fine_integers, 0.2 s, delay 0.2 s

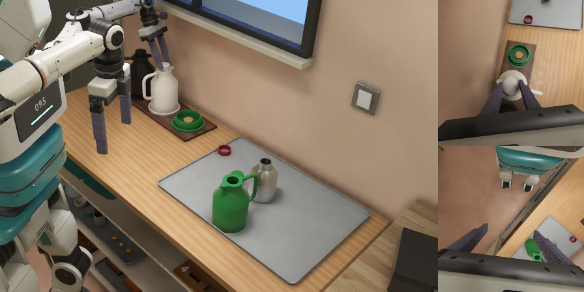R 371 -33 433, 0 0 -100, 0 100 0, 128. L 198 786 224, 33 -8 -94, -23 -97 0, 44. Base. Camera 837 -929 1107, -18 80 -58, 97 25 5
37099,-3275,43348,7,31415,7,12800,19800,78591,22443,30316,-3508,5384,4416,0,0,0

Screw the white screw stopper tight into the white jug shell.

37072,-3341,43391,6,31413,15,12800,19702,78400,22453,30327,-3692,5170,6113,-5,-2,6
